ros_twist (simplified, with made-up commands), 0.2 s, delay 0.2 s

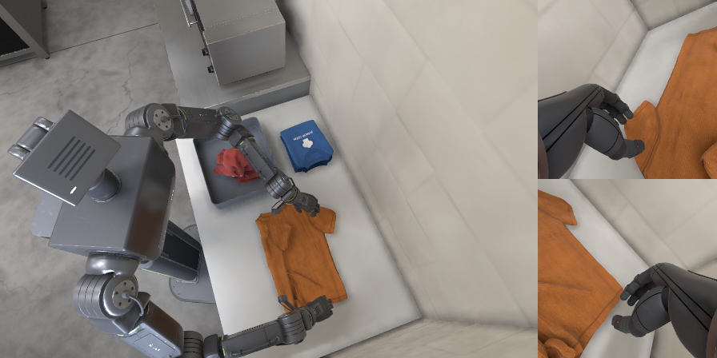R 556 -200 113, 5 2 -100, 86 50 5, 23, tips 13 22 104, 17 57 105, 3 57 105, -10 58 102, -23 59 92. L 515 118 121, 6 -2 -100, -97 22 -7, 32, tips 12 -17 105, 17 -61 105, 3 -62 105, -10 -62 102, -23 -64 91. Base. Camera 450 -215 1208, -7 39 -92, 100 6 -5

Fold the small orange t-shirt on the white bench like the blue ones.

right_twist: {linear: {x: 0.000, y: 0.001, z: -0.103}, angular: {x: 0.00, y: 0.00, z: 0.00}}
right_gripper: {position: 0.023}
right_thumb: {thumb_x: 0.000, thumb_y: 0.000, thumb_z: 0.000}
right_index: {index_x: 0.000, index_y: 0.000, index_z: 0.000}
right_middle: {middle_x: 0.000, middle_y: 0.000, middle_z: 0.000}
right_ring: {ring_x: 0.000, ring_y: 0.000, ring_z: 0.000}
right_little: {little_x: 0.000, little_y: 0.000, little_z: 0.000}
left_twist: {linear: {x: -0.003, y: -0.001, z: -0.100}, angular: {x: 0.00, y: 0.00, z: 0.00}}
left_gripper: {position: 0.032}
left_thumb: {thumb_x: 0.000, thumb_y: 0.000, thumb_z: 0.000}
left_index: {index_x: 0.000, index_y: 0.000, index_z: 0.000}
left_middle: {middle_x: 0.000, middle_y: 0.000, middle_z: 0.000}
left_ring: {ring_x: 0.000, ring_y: 0.000, ring_z: 0.000}
left_little: {little_x: 0.000, little_y: 0.000, little_z: 0.000}
cmd_vel: {linear: {x: 0.000, y: 0.000}, angular: {z: 0.00}}
